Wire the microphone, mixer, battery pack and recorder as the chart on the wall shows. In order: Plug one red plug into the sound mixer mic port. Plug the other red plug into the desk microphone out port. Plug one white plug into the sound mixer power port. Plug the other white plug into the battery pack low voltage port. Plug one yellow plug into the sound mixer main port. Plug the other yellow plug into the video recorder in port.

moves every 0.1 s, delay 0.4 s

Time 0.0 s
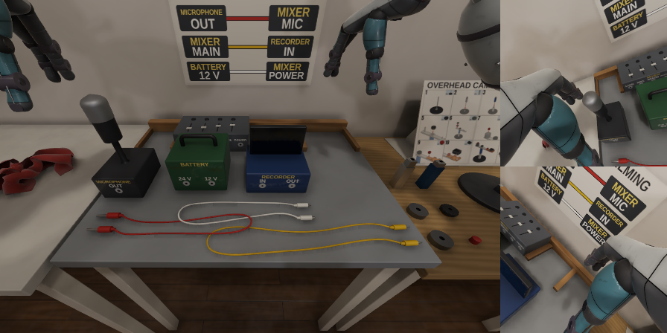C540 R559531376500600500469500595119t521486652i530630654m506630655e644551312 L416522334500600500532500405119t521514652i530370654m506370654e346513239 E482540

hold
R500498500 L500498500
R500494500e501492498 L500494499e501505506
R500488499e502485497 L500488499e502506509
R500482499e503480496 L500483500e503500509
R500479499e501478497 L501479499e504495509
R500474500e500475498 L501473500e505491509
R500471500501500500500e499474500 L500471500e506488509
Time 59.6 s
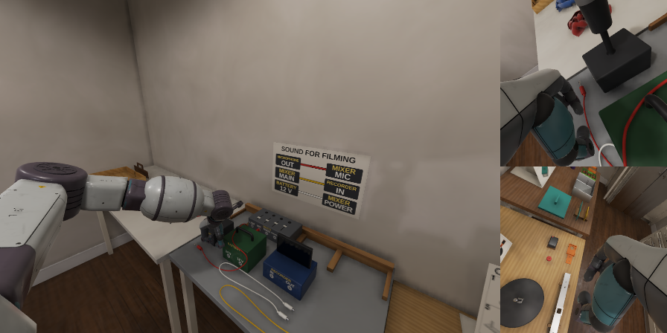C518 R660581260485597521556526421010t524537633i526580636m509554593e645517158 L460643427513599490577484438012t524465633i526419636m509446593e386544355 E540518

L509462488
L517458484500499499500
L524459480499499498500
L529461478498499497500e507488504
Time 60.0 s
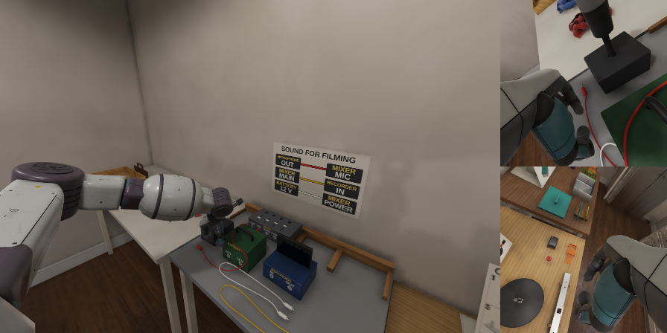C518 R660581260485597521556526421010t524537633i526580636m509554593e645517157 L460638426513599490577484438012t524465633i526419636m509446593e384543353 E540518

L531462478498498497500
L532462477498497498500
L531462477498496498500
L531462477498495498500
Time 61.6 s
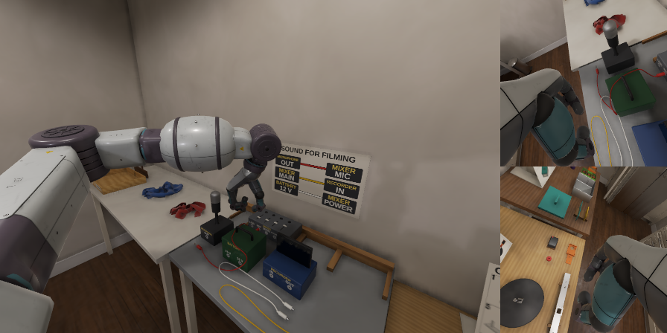C518 R660581260485597521556526421010t524537633i526580636m509554593e644517157 L499581394524597489587474459012t524465633i526419636m509446593e401523360 E540518

B500501500
B500503500
L500500500 B500506500
B500509500
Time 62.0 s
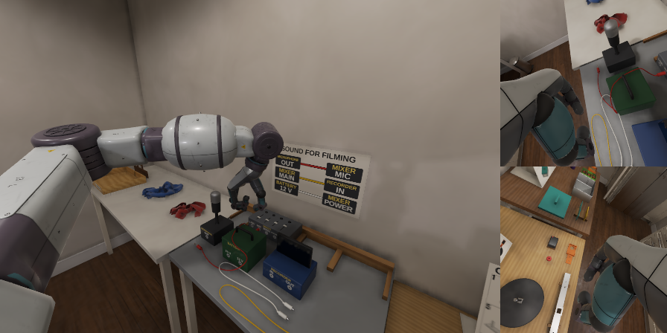C518 R660581260485597521556526421010t524537633i526580636m509554593e645517157 L499581394524597489588474459012t524465633i526419636m509446593e402523360 E540518

B500512500
B500514500
B500516500
B500518499
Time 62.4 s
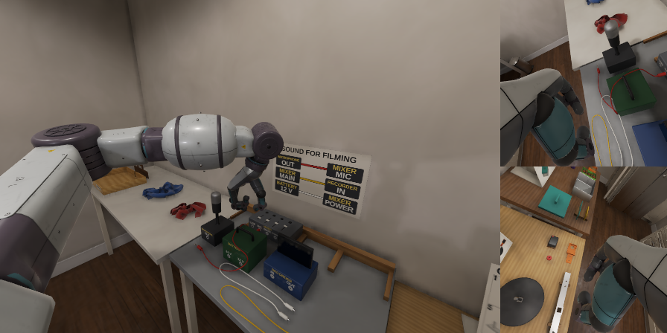C518 R660581260485597521556526421010t524537633i526580636m509554593e644517158 L499581394523597489588474459012t524465633i526419636m509446593e402523361 E540518

B500521499
B500523500
B500525500
B500527500
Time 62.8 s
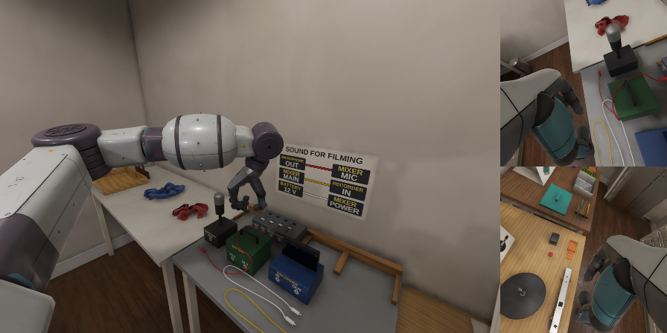C518 R660581260485597521556526421010t524537633i526580636m509554593e644517157 L499581394523597489588474459012t524465633i526419636m509446593e402523361 E540518

B500529500
B500531500
B500532499
B500534499
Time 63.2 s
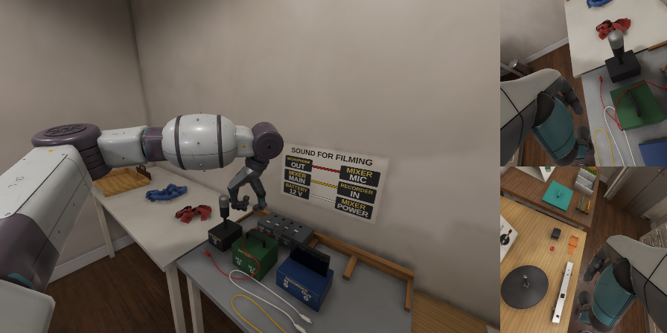C518 R660581260485597521556526421010t524537633i526580636m509554593e644517157 L499581394523597489588474459012t524465633i526419636m509446593e402523361 E540518

B500535500
B500537500
B500538499
B500539499
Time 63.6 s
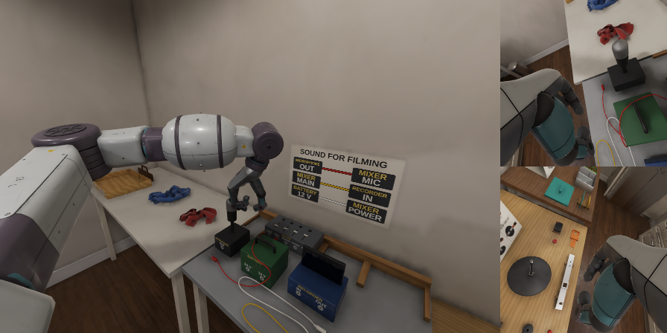C518 R660581260485597521556526421010t524537633i526580636m509554593e644517157 L499581394523597489588474459012t524465633i526419636m509446593e402523361 E540518

B499540500
B499540500
B500541499
B500541499
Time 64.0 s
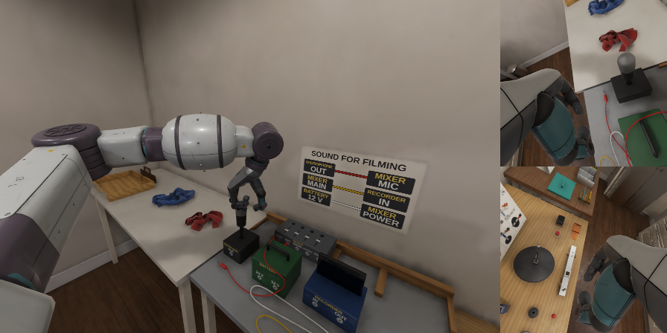C518 R660581260485597521556526421010t524537633i526580636m509554593e645517157 L499581394524597489588474459012t524465633i526419636m509446593e402523360 E540518

B500542500
B500541500
B500541499
B500541499
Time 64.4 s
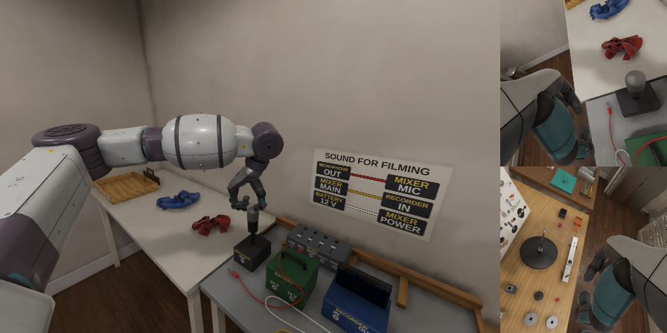C518 R660581260485597521556526421010t524537633i526580636m509554593e645517157 L499581394524597489588474459012t524465633i526419636m509446593e402523361 E540518

B500541500
B500540500
B500539500
B500539499
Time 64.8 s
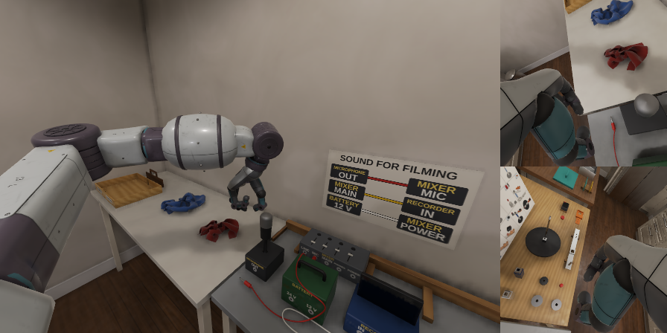C518 R660581260485597521556526421010t524537633i526580636m509554593e645517157 L499581394524597489588474459012t524465633i526419636m509446593e402523360 E540518

B500538499
B500536499
B500534500
B500533500
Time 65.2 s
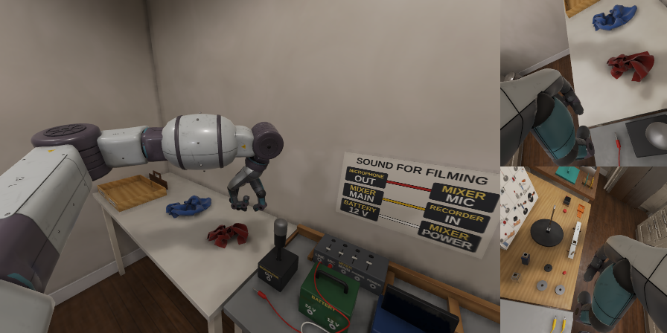C518 R660581260485597521556526421010t524537633i526580636m509554593e645517157 L499581394524597489588474459012t524465633i526419636m509446593e402523360 E540518

B500532500
B500530500
B500528500
B499526499
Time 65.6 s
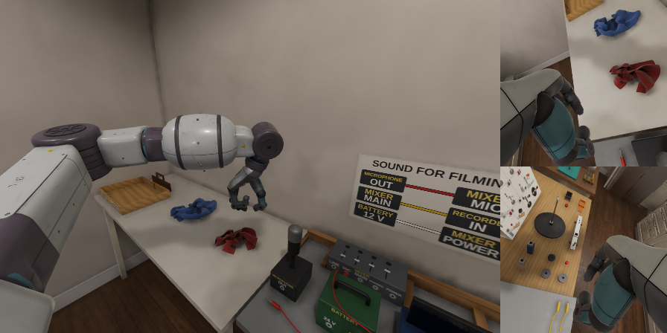C518 R660581260485597521556526421010t524537633i526580636m509554593e645517157 L499581394524597489588474459012t524465633i526419636m509446593e402523360 E540518

B499525499
B500522500
B500520500
B500517500
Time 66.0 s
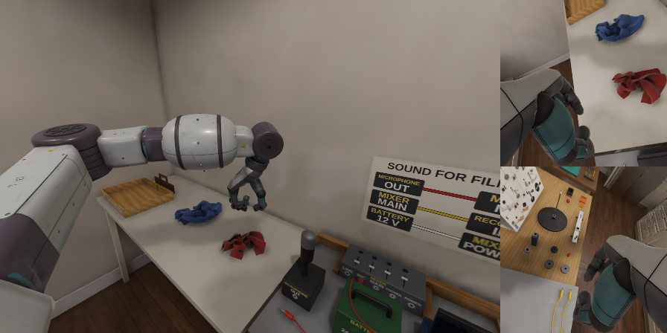C518 R660580259485597521556526421010t524537633i526580636m509554593e645517157 L499581394524597489588474459012t524465633i526419636m509446593e402523360 E540518

B500515500
B500513500
B500510500
B500507500
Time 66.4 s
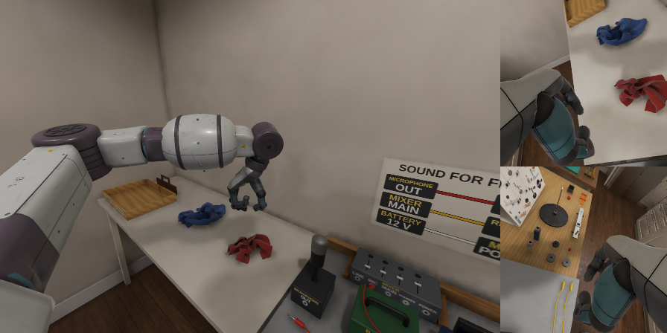C518 R660580259485597521556526421010t524537633i526580636m509554593e645517157 L499581394524597489588474459012t524465633i526419636m509446593e402523360 E540518

B500505500
hold
hold
hold
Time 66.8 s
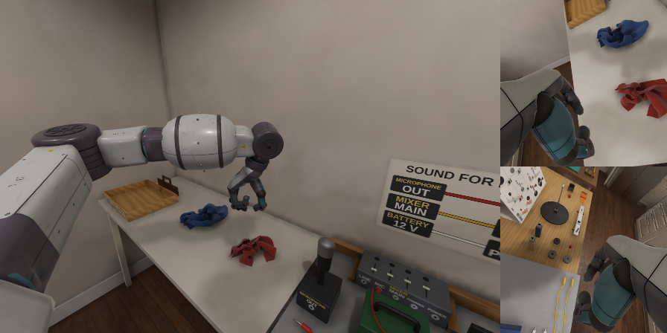C518 R660580259485597521556526421010t524537633i526580636m509554593e645517157 L499581394524597489588474459012t524465633i526419636m509446593e402523360 E540518

E496500
E478502
E448506
E413510
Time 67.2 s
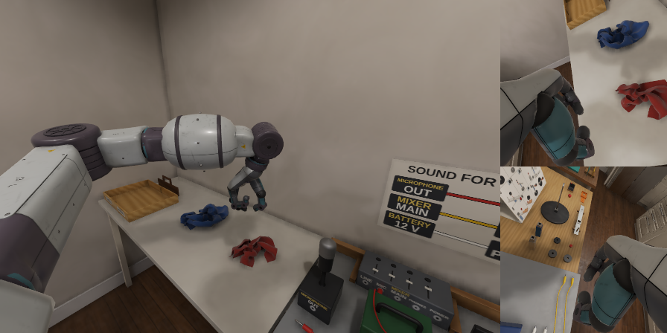C518 R660581260485597521556526421010t524537633i526580636m509554593e645517157 L499581394524597489588474459012t524465633i526419636m509446593e402523360 E540518

E384514
E366516
E364516
E377515
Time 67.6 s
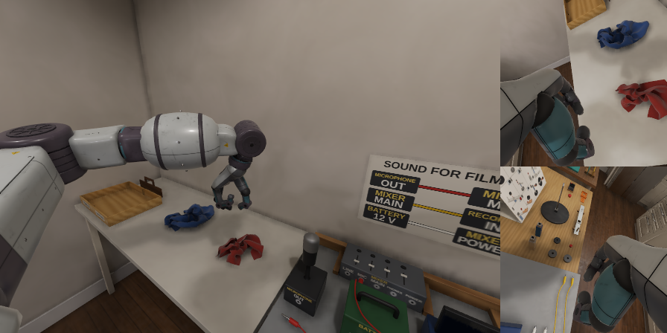C519 R653580286482597518568526432010t524537633i526580636m509554593e655517183 L471580391525597493593474475012t524465633i526419636m509446593e381523342 E530519

E405512
E441507
hold
hold
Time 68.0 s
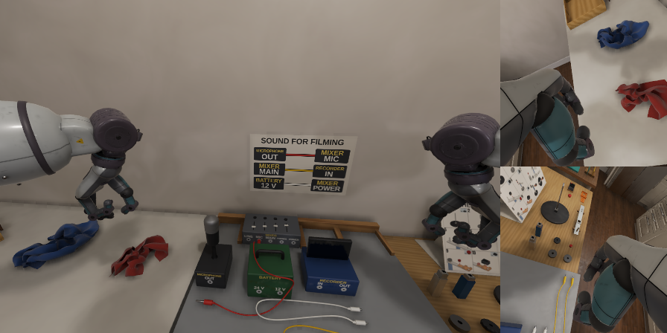C522 R608579352475597508593526472010t524537633i526580636m509554593e659516262 L398579359525597506594474522012t524465633i526419636m509446593e342522273 E502522

hold
hold
hold
hold
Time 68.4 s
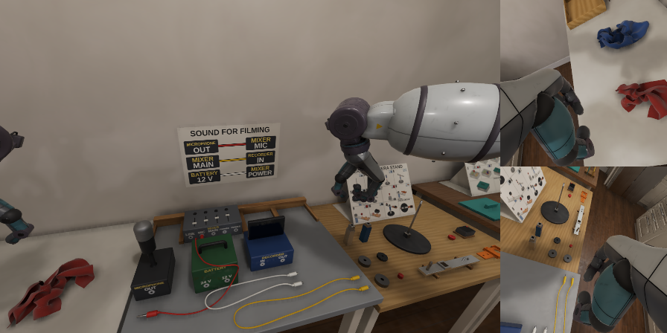C524 R572578376474597501597526498010t524537633i526580636m509554593e645515303 L369579328523597512585474546012t524465633i526419636m509446593e337521230 E487524

R490504497500497499500t500498501i500501500
R479508494500493498500t500494501i499505500
R467512490501489497500t500491500i499508499
R460514488501487497500t500490500i498510500e482492517
R454517486501485496500t499489504i498511504e475490522
R451518485501483496500t496489511i498508508e470490525
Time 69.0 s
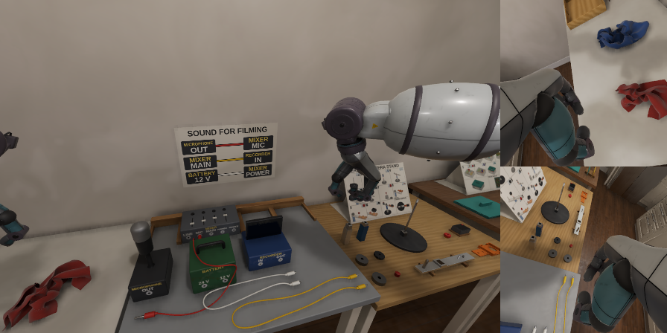C524 R569580376475597500597525501011t524536633i526581636m509554593e642514306 L368578327523597512585474546012t524465633i526419636m509446593e337521229 E486524

R449519485501482497500t496489515i497510514e468493526
R449518485501483497500t499490515i498510515e465491526
R450520484501483497500t503493509e464494526
R450519485502482498500t502496505i500503505e463495524
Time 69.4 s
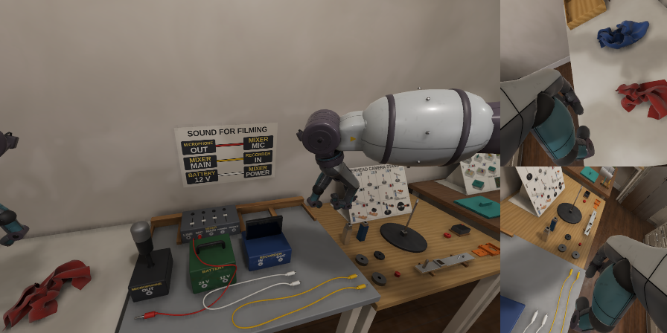C524 R552586371481598497596519521029t524524636i524593638m509554593e632511315 L368578327523597512585474546012t524465633i526419636m509446593e337521229 E486524

R450518486501482499500t502499501
R449519485501482499500
R449518486501482499500t501499500
R449519486501481500500t498499500e458502520
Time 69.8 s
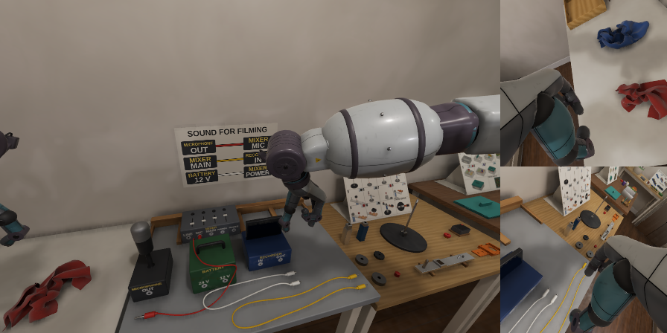C524 R531594364488599494588514545048t523511652i521605654m509554593e616508326 L368579327523597512585474546012t524465633i526419636m509446593e337521229 E486524

R450518486500481500500e458502518
R450518486500481500500e457503516 Le500500500
R449519487500481500500e456506516
R450522486500481500500e456509515
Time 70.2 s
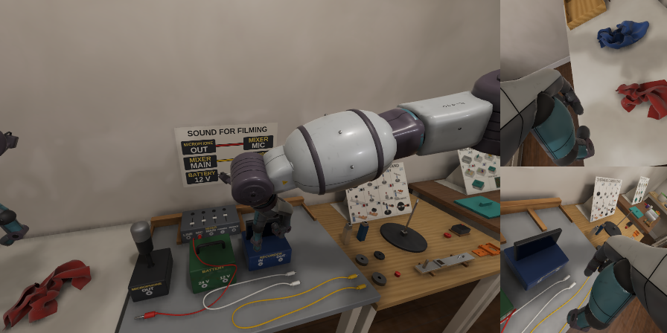C524 R509602358492599493573510567048t524511653i521605655m509554593e598508336 L368578327523597512585474546012t524465633i526419636m509446593e337521229 E486524

R449518488501481501500
R451520487501481500500
R451521487502482500500
R451523486502482501500e458512507
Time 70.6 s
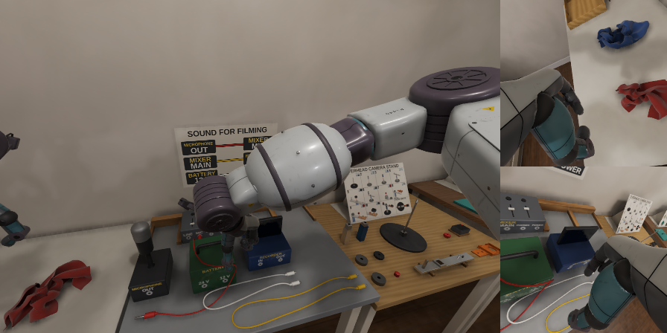C524 R488610352496600491552510585049t522510653i521605655m509554593e578510342 L368579327523597512585474546012t524465633i526419636m509446593e337521229 E486524

R451524487501482501500e459513505
R452524487502482501500e458515503
R453527487502482501500e459517502
R454527488502482502500e463522501
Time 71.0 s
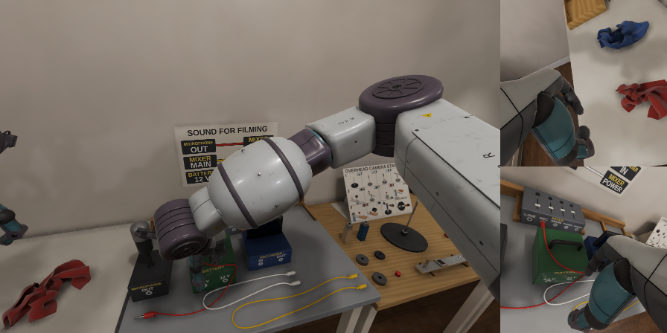C524 R467618346499600492527508596049t522510653i521605655m509554593e559515346 L368578327523597512585474546012t524465633i526419636m509446593e337521229 E486524

R456528489502483502500e475538504
R461529489502485502500e478542503
R471531492502489502500
R479528496502492502500
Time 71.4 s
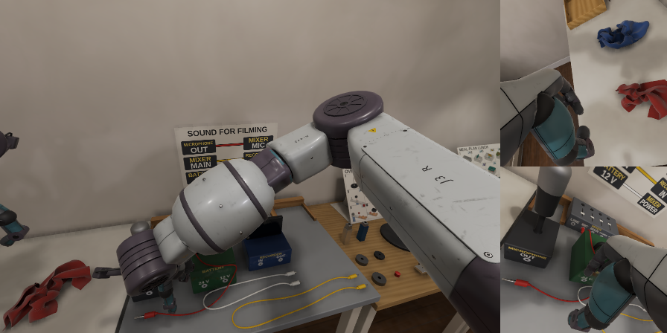C524 R447630341502600494501506600049t522510653i521605655m509554593e541522347 L368579327523597512585474546012t524465633i526419636m509446593e337521229 E486524

R490526498
R497521500500499501500
R501512501
hold
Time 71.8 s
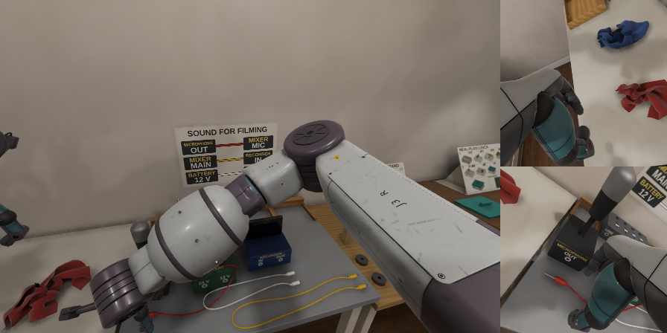C524 R432642336501600497481503598049t522510653i521605655m509554593e531536347 L368579327523597512585474546012t524465633i526419636m509446593e337521229 E486524

hold
hold
R497503502
R494506503500499500500
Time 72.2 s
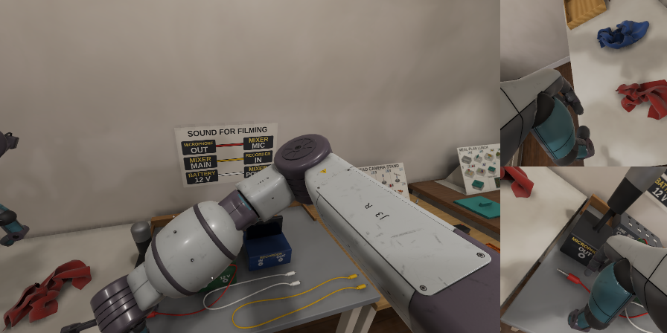C524 R430649336501600497479503598049t522510653i521605655m509554593e530540347 L368579327523597512585474546012t524465633i526419636m509446593e337521229 E486524

R492507503
R492507503
R495507502
R499508501
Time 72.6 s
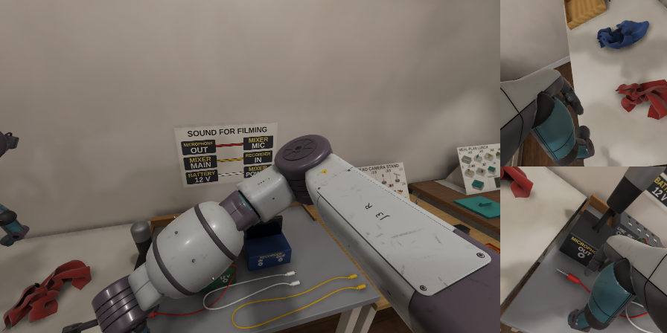C524 R429650337501600497479503598049t522510653i521605655m509554593e530541347 L368579327523597512585474546012t524465633i526419636m509446593e337521229 E486524

R500508500e502510501
R500508499e504515501
R500507500e506517501
R500507500e506516501
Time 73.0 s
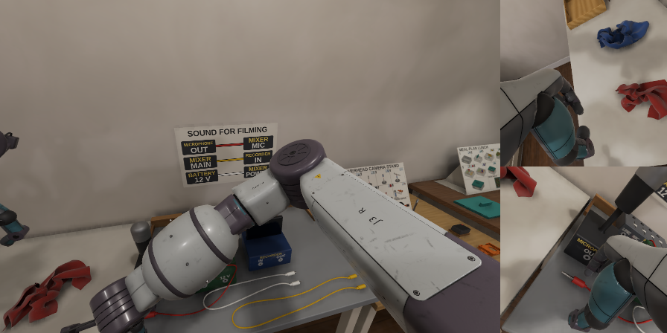C524 R427653338501600497478503597049t522510653i521605655m509554593e528543347 L368579327523597512585474546012t524465633i526419636m509446593e337521229 E486524

R501505495e503512500
R502502491
R502502488i500499499
R503502488
